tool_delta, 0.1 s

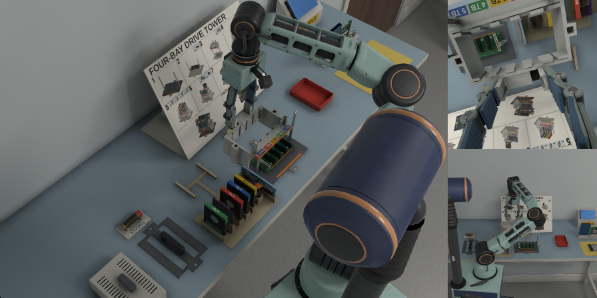R 83 977 950, 0 100 0, -65 0 -76, 66. Base. Camera 1212, 3 76 64, 100 -4 0

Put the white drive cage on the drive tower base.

R500501499500500500491 B495469500
